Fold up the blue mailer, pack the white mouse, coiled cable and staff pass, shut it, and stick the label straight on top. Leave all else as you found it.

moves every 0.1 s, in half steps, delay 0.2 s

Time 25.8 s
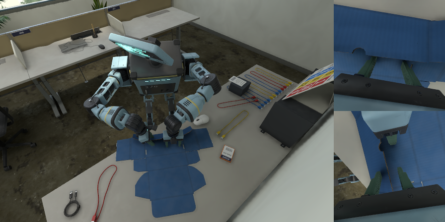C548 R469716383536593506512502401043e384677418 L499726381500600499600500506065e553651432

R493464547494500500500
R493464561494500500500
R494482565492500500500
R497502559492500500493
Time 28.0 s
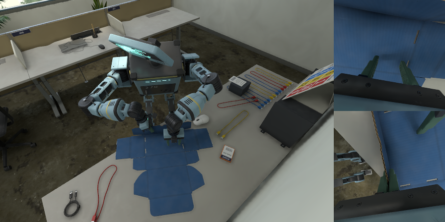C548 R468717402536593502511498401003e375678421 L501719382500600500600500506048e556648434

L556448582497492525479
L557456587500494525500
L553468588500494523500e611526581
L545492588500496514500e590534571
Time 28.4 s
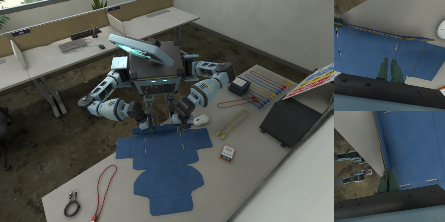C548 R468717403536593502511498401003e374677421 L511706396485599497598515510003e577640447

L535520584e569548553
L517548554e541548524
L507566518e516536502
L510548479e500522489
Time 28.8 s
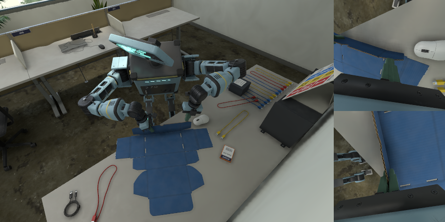C548 R468717403536593502511498401003e374677421 L521703415474597496596526513000e597647462

L516516448e489512480
L509500435e480500474
L493500433e469500463
L475500438e462496459
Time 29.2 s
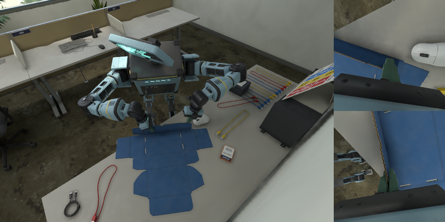C548 R468717403536593502511498401003e375677421 L523712412474597496596526513000e598652461

L461500446
L447500460
L437500476
L434498495
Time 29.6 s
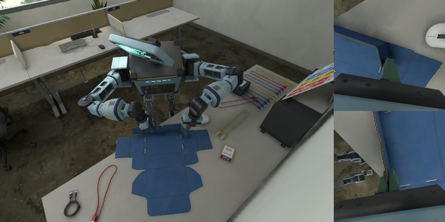C548 R468717402536593502510498400003e375677421 L519712399475597497596526513000e590652452

L433500512e465486479
L443502528
L457502534
L477500522
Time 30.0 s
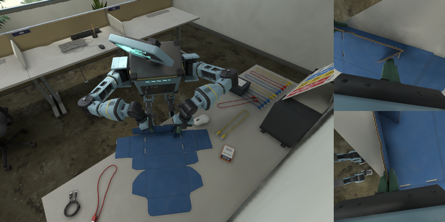C548 R467717403536593502510498401003e374677421 L505712398475597497596525513000e581650445

L497498506
L528492480
R500502500 L558484462
L578474471
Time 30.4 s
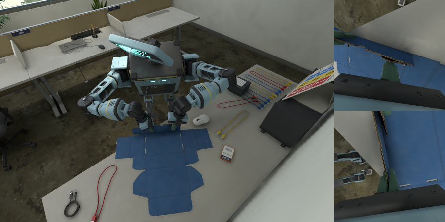C548 R467717403536593502511498401003e374677421 L499712402475597496596525513000e579649444

L586468491500500503500e555500544
L600466499499500510500e569508558
L612472499497500517500e576522568
R500500500501500496500 L620486499497500520500e573534571
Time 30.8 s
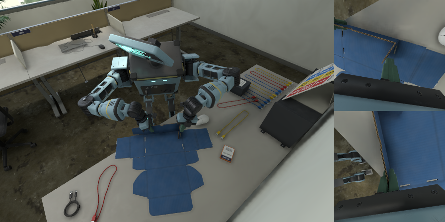C548 R467717403536593502511498401003e374677421 L514707397474596496596527513000e587650450

R499496499501500493500 L622498501498500518500e562534568
R497492500501500490500 L622508501498500516500e552536564
R496490499503500489500 L619516501498500516500e542538557
R496492499503500489500 L598532502499500513500e529534541
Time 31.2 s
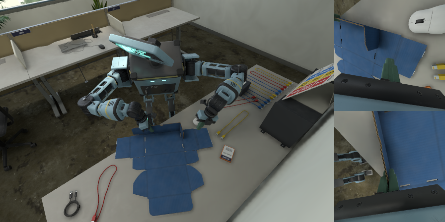C548 R467717403537593502511498401003e373677422 L539703397461592495591539512000e602656464

R499492499501500490500 L571550500499500507500e518526527
R497490500501500490500 L535568499500500503500
R497492500501500490500 L504574499
R497496500 L475552497
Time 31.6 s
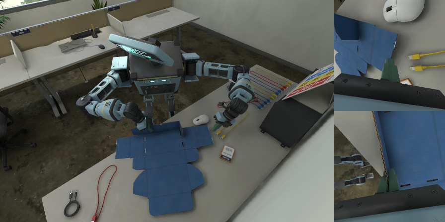C548 R467715403543590504511499401003e370678423 L559708397453588493587548512000e609663474

R499498499501500496500 L459518495
L460482494
R500500500 L469456494
L475438494
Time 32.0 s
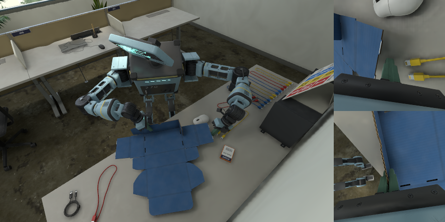C548 R466714402548588504511498401003e368679425 L557720396452587494587549512000e609667472

L473432496e490472490
R504498501500500497500 L469432497e487468487
L465434496e486470486
L459438495e483470483
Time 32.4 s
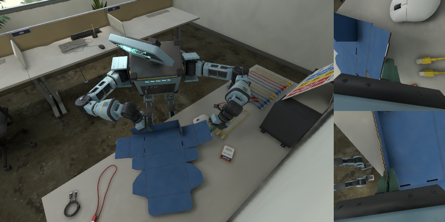C548 R466714402547588504511499401003e368679425 L551709395452587493587548512000e607663470

L455442494
L451446493
L451450493
L468470496
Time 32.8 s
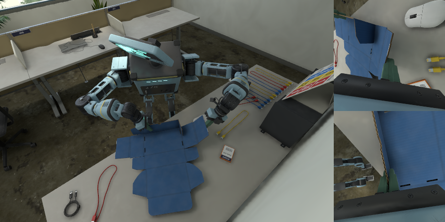C548 R466714402548588504511499401003e368679425 L544697394452588494587548512000e603656466

hold
hold
hold
L519510465
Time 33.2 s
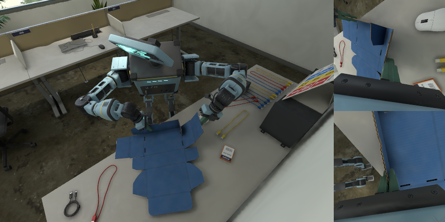C548 R466714402548588504511498401003e368679425 L536689393453588494587548512000e600653463

L537518427
L539518408e457506445
L530514408e445500439
L515518415500500492500
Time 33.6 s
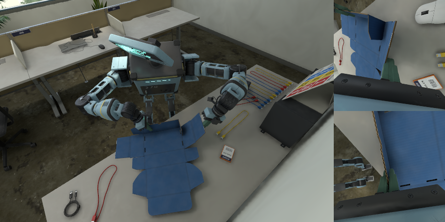C548 R466713403548588503510498401003e368679425 L540690386452588494587548512000e597654459

L499532425502500479500
L482556445503500466500
L475576466504498462500
R500500500 L482586481503498472500
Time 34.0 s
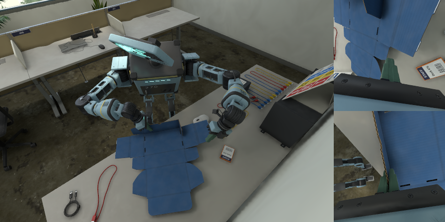C548 R466714403548588504511498401003e368679425 L544695368457590495590543512000e583655445

R500500500 L492588494
L496588499
L493578499499500507500
L476552496496500530500e518538504
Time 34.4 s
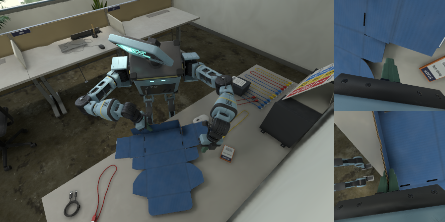C548 R466714402548588504511498401003e368679425 L540712363476597497596525513000e575659439

L465524496491500548500e531544512
L473500496494500537500
L487484499
L490468499
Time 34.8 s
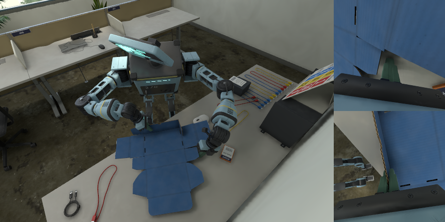C548 R466714402548588504511498401003e368679425 L535724362458590494590543512000e579668440

L489458500
L482452498
L472450497
R503502500499500501500 L459454493500500503500
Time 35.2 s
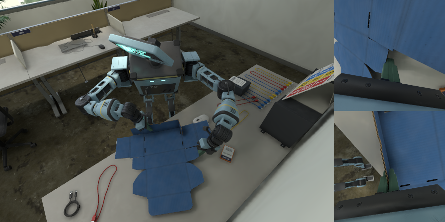C548 R466714402548588504511498401003e368679425 L533718362452588494587548512000e579667440

R503504500499500504500 L452466494500500506500
R504506501500498506500 L452484494499500507500
R504508499499498507500 L456500493497500508500
R506510500499498510500 L456514493497500511500
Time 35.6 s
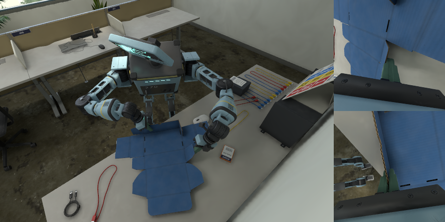C548 R466714403547588503510498401003e369679424 L526710361451587494586549512000e575663438

R504510501499500510500 L455526494499500513500
R504510501499498510500 L458538494500500511500e487520493
R504510501499498510500 L460544494499500510500e486524489
L466540494
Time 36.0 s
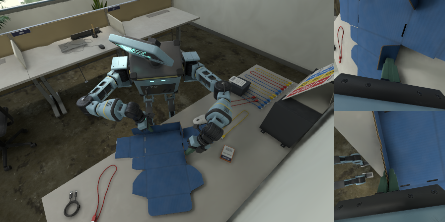C548 R467716403540591503510498401003e372678422 L516711360444583492582556511000e573667436

R501506501 L472534497
L480528497499500501500
R500506500 L487524499
L493514499
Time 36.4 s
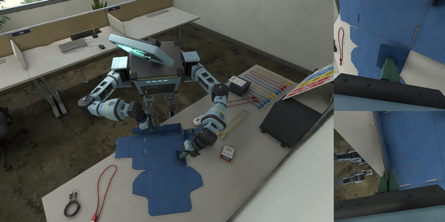C548 R467717403536593502510498401003e374677421 L508719359441580492579560511000e570671434

L501502499
L521472502
L544446505
L562438512501498499500
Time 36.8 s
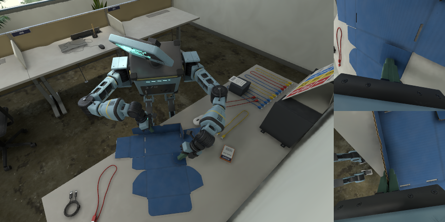C548 R467717403536593502511498401003e374677421 L506722359440580492579560510000e569673434

L565444523507492496510
L542438546520472489500
L512432569533454482516e537414540
L485446582537440483500e528406543
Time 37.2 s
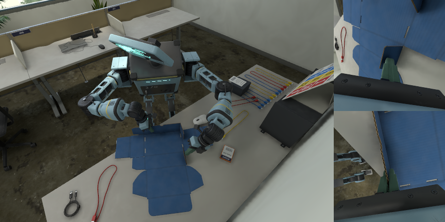C548 R467717403536593502511498401003e374677421 L518711361442581492580559514000e576667438

L474468585538430490507e524424541
L467488583538424496500e517434540
L463496585537424497507e508436537
L460498585537422500500e500438534
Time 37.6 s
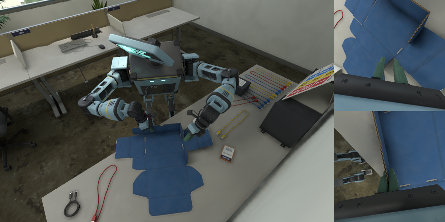C548 R467717403536593502511498401003e374677421 L518700375453588492573544552023e584650447

L458498586537420500500
L458502583535424499505e491456523
L460510576533430499500e496480510
L463530554524448502500e499512490
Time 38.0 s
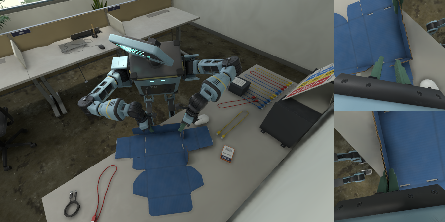C548 R467717403536593502511498401003e374677421 L509699396461592491524519595030e584636455

L466556522513474501500e499542470
L470574501506492500495e490552459
L470578493e480540460
L475560494500500500465
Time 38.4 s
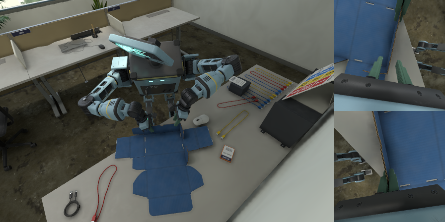C548 R467717403536593502511498401003e374677421 L501705408465593493487502599035e583637453

R500506500500500500500 L489530497
L499506499
hold
hold
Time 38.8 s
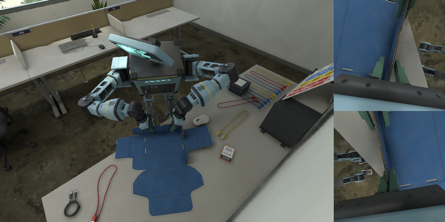C548 R467717403536593502511498401003e375677421 L497718407465594494487501599020e580643447

hold
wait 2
R500506500501500499521
hold
hold
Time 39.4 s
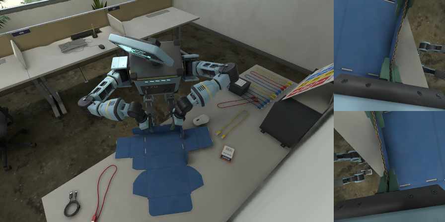C548 R467717403536593502511498401003e375677421 L497718408465593494488501599003e580643447

hold
R492478500 L500500503
R477440500
R467422498499494501500 L499500504
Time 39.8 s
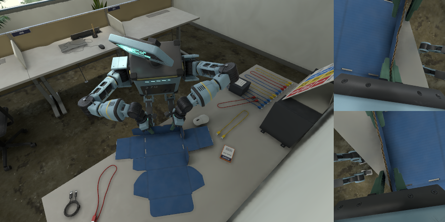C548 R467718403536593502511498401024e374677421 L497718407465593494487502599003e580643447

R466430500496486501500
R467452501490466501494
R462476504482440501500
R459492507476422501495e474498514
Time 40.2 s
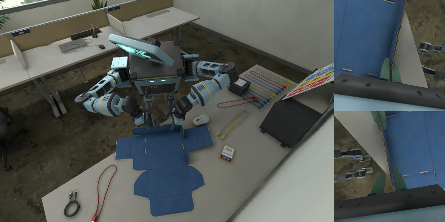C548 R462704403536593502516496401024e371672423 L497718408465593494487502599003e580643447

R460498508476418501500
R462500507476420501496
R465502507477420503500
R465502507475418503500
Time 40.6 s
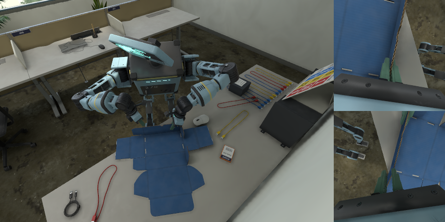C548 R453701404533594504562482423013e366671426 L497718408465593494487502599003e580643447

R462502507475416503500
R462506507476422501492e473504518
R467518504482436501500
R476536501487456501500
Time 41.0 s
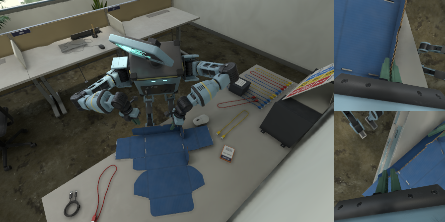C548 R445701405528596504594474476009e362673428 L497718408465593494487502599003e580643447

R486558500493478501500
R492554483
R495528458
R503504438500500500500
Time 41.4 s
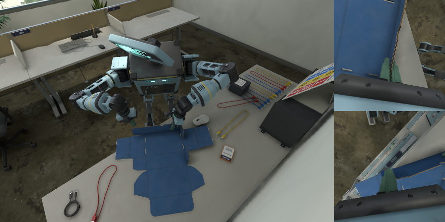C548 R440709406526597503596474511000e357677432 L497718408465593494487502599003e580643447

R517498435
R533498442
R547498454
R558498468e555488468
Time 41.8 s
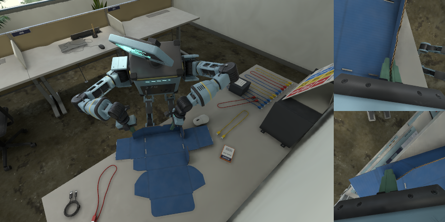C548 R441712395526597504596474512000e362679429 L497718407465594493485502599003e580643447

R567500485
R566500505
R562500523
R552500536
